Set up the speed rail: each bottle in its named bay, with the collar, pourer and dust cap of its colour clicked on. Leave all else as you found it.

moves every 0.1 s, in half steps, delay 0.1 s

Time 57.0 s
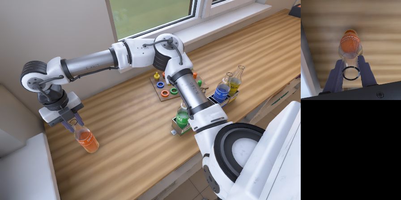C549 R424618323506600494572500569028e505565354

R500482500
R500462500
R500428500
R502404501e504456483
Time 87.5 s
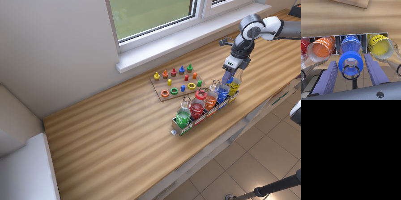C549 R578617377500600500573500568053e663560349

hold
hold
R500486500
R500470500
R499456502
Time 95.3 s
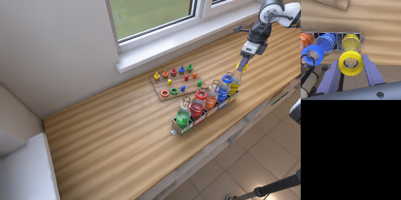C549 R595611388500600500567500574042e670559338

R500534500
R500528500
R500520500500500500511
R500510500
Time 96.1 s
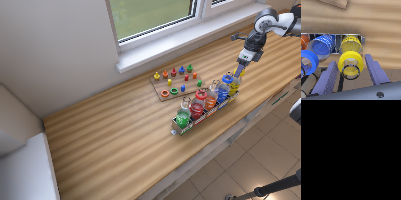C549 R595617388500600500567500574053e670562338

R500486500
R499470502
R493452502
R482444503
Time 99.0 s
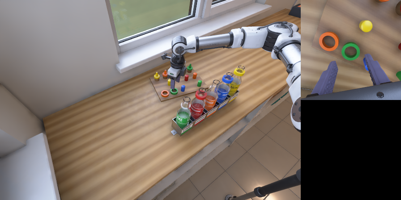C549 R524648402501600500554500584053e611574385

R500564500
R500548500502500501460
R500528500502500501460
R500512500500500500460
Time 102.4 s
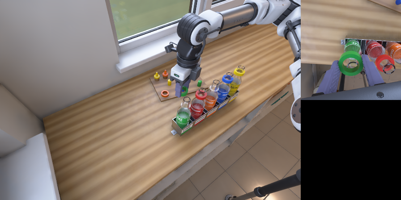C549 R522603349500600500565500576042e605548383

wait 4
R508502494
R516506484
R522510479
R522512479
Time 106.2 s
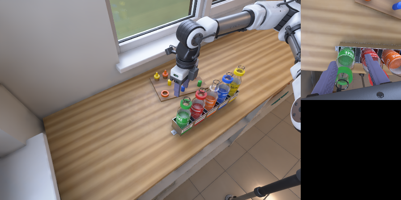C549 R521613362500600499565500576053e609555384

R471560598503500500500
R473570592
R472576586
R475580580
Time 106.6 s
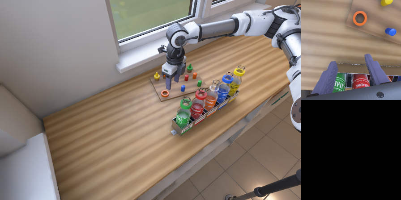C549 R516625382500600500565500576053e604563386

R478580573
R484564554
R489544535
R494520516
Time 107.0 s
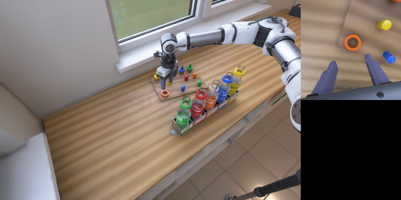C549 R512639395500600500565500576053e600570387

R498506506
hold
hold
hold
R499518504
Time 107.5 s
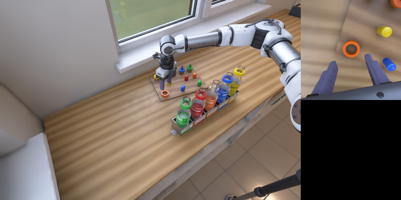C549 R511641397500600500565500576053e600571387

R498536506
R498558506
R500570503
R500566500
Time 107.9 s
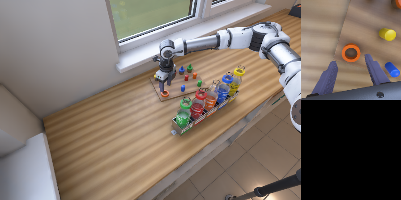C549 R511650398500600500565500576053e598576386

R501550498500500500460
R500526500500500500460
R500512500500500500460
R500502500500500500460
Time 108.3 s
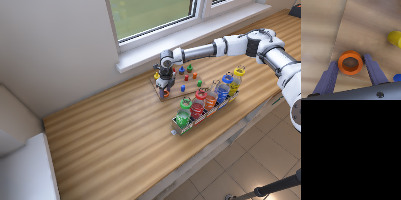C549 R511658398500600500565500576043e597579386

R500502500500500500490
R500502500500500500490
R500502500500500500490
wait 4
R500488500
R500470500e504488501
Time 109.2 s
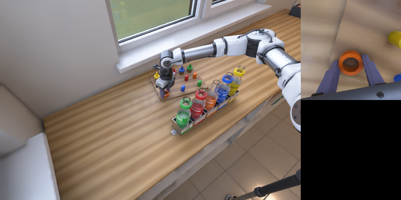C549 R511658398500600500565500576043e598579386

R500440500e507476501
R503418497
R519408490
R540412476500502500500
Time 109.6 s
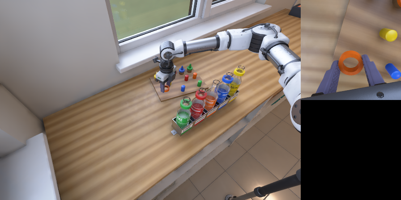C549 R512643397500600500565500576043e601572386

R557420469
R563426464500504500500
R566430461
R569430458498504499500
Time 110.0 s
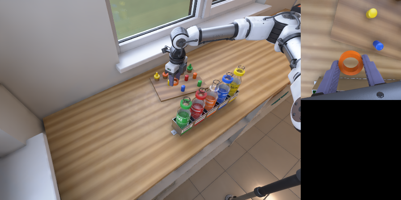C549 R525627390500600501567500575043e614562383

R571432458
R573436459498504499500
R574440458
R575444456497502500500
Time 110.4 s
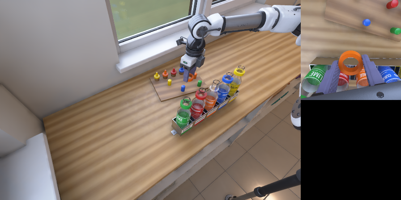C549 R540614381500600501568499573043e630555377

R575448456497504500500e574486455
R570454459
R554466469
R535480480500502500500
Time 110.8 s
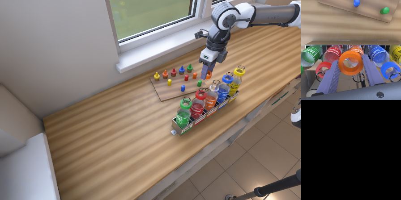C549 R554604372500600500569500572043e643552367

R516490490
hold
hold
hold
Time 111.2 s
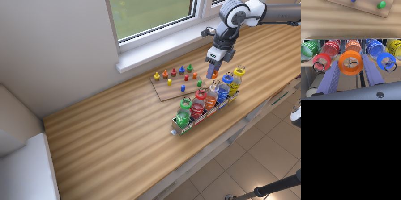C549 R556603371500600500570500571043e645552366

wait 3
R509502492
R518506484
R525508479
R524512478
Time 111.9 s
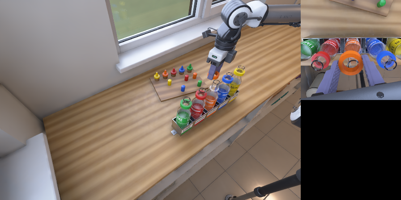C549 R558604369500600500570500571043e649553363

R516516484
R508520494
R501520498
R501518498
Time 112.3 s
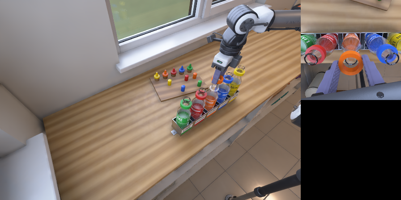C549 R561607366500600500570500571043e651555362

R500510500
hold
hold
hold
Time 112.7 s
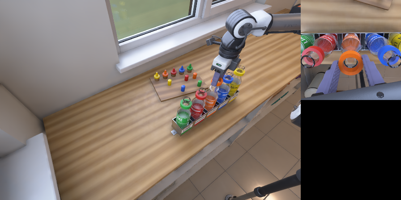C549 R561609366500600500570500571043e651555362

R500510500
R500520500
R500530500
R500532500
R501528498
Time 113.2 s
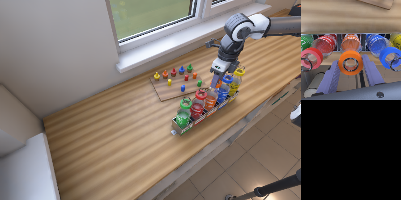C549 R561614366500600500570500571043e651558362

R500520500500498500510
R500510500
R500504500500500500500
hold
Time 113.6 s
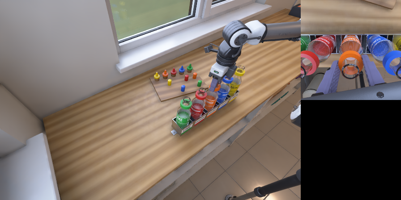C549 R561617366500600500570500572048e651559363

hold
hold
R500484500
R499466502500500500474
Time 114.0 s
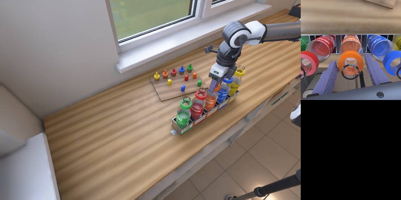C549 R561617366500600500570500572053e651559362

R497450510
R494446523
R486468551
R477500577
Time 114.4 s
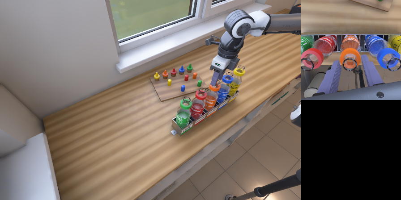C549 R560607369500600500570500572027e649555363

R473528595
R472540599
R474548600
R473550598503500500500
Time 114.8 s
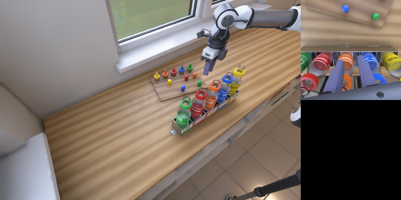C549 R555612389500600499570501572027e641559370

R473554598
R473554598
R473554598
R472554596
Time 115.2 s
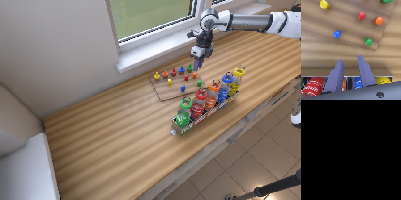C549 R550623409500600499570500572027e632565377

R472554596
R473554598501500498500
R474554593
R476550589503500500500
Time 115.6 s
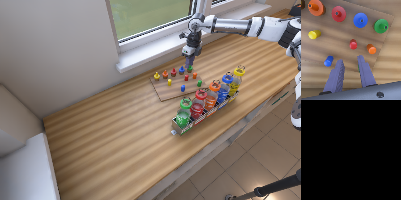C549 R544634429500600499570501572027e618571383

R482538568
R489524545
R494512523
hold
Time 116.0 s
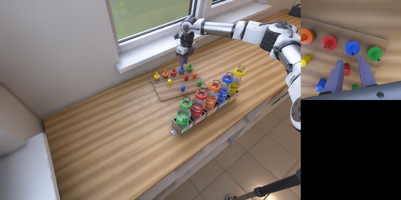C549 R541641441500600500570500571027e610574385

hold
hold
hold
R500508503
R499518504
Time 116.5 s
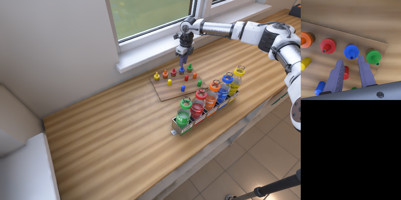C549 R540641442500600500570500571027e609574385

R499536504
R499544504
R500540503
R500528500500500500473
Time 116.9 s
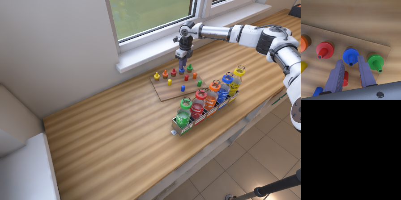C549 R540648443500600500570500571027e608578385

R501514498
R500506500
hold
hold
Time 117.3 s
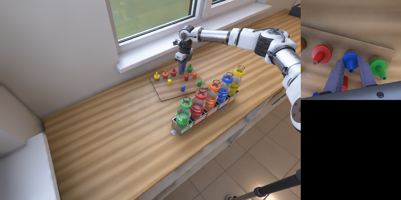C549 R540651443500600500570500571016e608579385

hold
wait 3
R500486500
R500466500
R500436500
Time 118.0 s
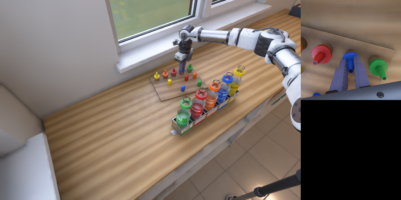C549 R540649443500600500570500571013e608578385

R502418494
R515420476
R527434452
R538440433
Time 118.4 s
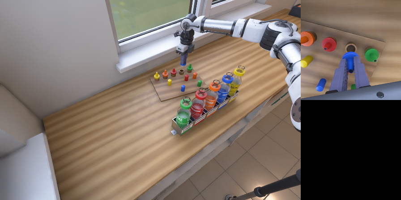C549 R542634439500600501570499572013e615569384

R544442422499502502500
R548444417e578474469
R548444417497502500500e573476465
R546444416
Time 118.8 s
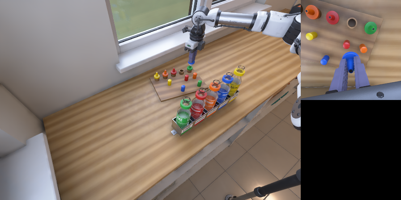C549 R551622423500600501571500571013e631563377

R546442416
R548442415498502499500
R548444417
R546446416499502502500
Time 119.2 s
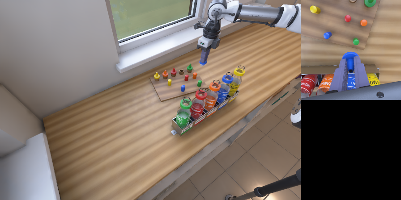C549 R561611406500600501571499570013e644556368

R548448415
R548452415497502500500
R547458419
R536472439
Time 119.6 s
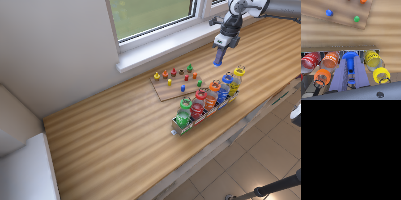C549 R571601388500600501572499569013e656552356

R525488458
R512496479
hold
hold
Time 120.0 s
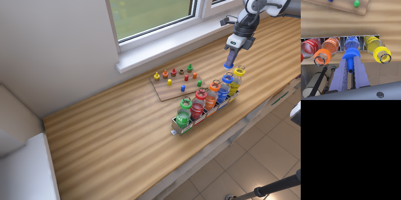C549 R575598381500600500572500569013e659552352

hold
hold
R508504491
R516510484
R517518483
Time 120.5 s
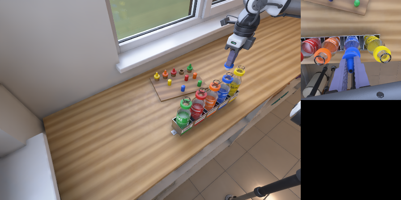C549 R576598380500600500572500569013e661553350

R513526487
R505532494
R501534496
R500532500
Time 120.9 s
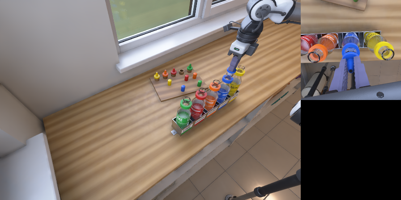C549 R578604377500600500572500569013e663556349

R500528500
R500526500
R500534500
R500534500
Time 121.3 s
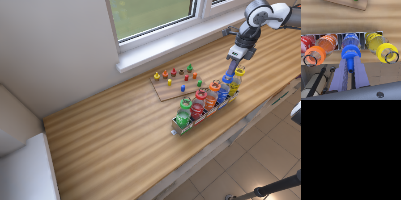C549 R578607377500600501572499569013e663557349

hold
R500524500
R500514500
R500504500
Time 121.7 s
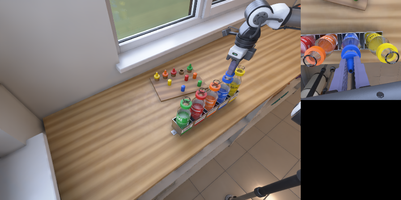C549 R578607377500600500572499569013e663557349

R500494500
R500492500
hold
hold
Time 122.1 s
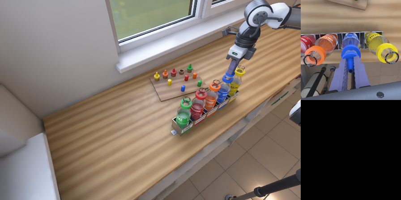C549 R578606377500600500572500569013e663557349

hold
R500502500
R500504500502500501514
R500504500
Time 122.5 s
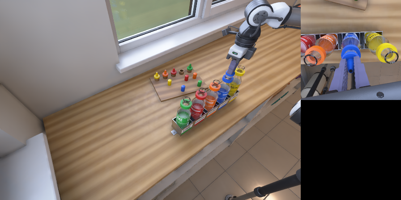C549 R578607377500600500572500569013e663557349

R500500500500500500500
hold
R500502500
hold
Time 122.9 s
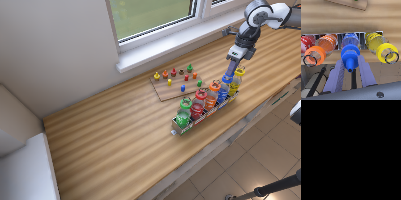C549 R578607377500600500572500569027e663557349

hold
hold
R500484500
R499466502
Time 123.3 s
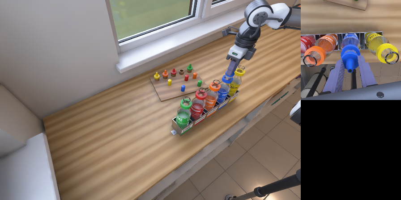C549 R578607377500600500572500569027e663557349

R494456508
R486462517
R469494537
R451530556
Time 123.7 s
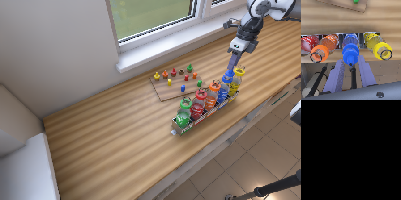C549 R576599380500600500572500569027e659553352

R440552569
R435558576
R433560577
R433560577
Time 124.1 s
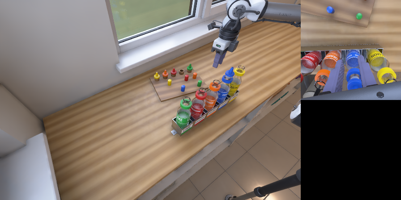C549 R564609394500600499572500569027e647557366

R435560578
R435562578
R435562578
R433560577503500500500
